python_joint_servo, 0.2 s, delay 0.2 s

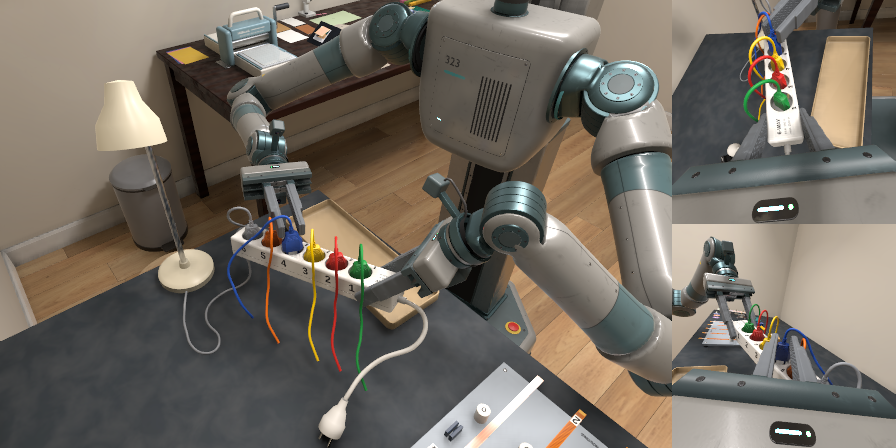R joints 38 53 -52 128 -139 11 18, 577 -66 185, 53 85 2, 85 -53 6, 23. L joints 52 38 -35 124 -101 89 -13, 553 99 146, 22 -60 -77, -97 -20 -12, 55. Torso joints 600. Camera 954 383 708, -55 -51 -66, -68 73 0
right.servo_j([0.669, 0.928, -0.912, 2.240, -2.426, 0.196, 0.314])
right.gripper.move(0.023)
left.servo_j([0.902, 0.660, -0.604, 2.168, -1.754, 1.558, -0.223])
left.gripper.move(0.055)
torso.move(0.600)

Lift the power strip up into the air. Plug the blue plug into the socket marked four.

right.servo_j([0.670, 0.929, -0.913, 2.241, -2.425, 0.197, 0.314])
right.gripper.move(0.013)
left.servo_j([0.888, 0.666, -0.590, 2.173, -1.751, 1.538, -0.231])
left.gripper.move(0.045)
